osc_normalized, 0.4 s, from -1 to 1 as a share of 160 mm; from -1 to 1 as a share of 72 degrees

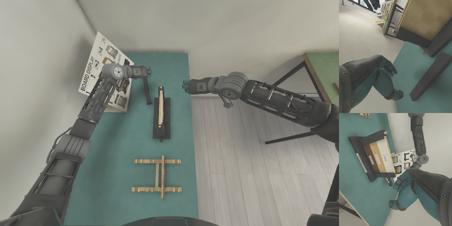R 571 -119 254, 66 1 -75, -10 99 -7, 35, tips 15 22 124, 21 72 126, 4 72 125, -13 72 122. L 712 161 162, 57 8 -82, -14 99 0, 52, tips 14 -14 124, 21 -80 125, 4 -80 125, -12 -81 122. Base. Camera 217 0 789, 37 0 -93, 0 -100 0

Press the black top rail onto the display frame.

[0.000, 0.000, 0.000, 0.000, 0.000, 0.000, 0.27, 0.000, 0.000, 0.000, 0.000, 0.000, 0.000, 0.000, 0.000, 0.000, 0.000, 0.000, 0.000, 0.001, 0.005, -0.361, 0.006, -0.005, -0.001, -0.08, 0.000, 0.000, 0.000, 0.000, 0.000, 0.000, 0.000, 0.000, 0.000, 0.000, 0.000, 0.000, 0.000, 0.000, 0.000]
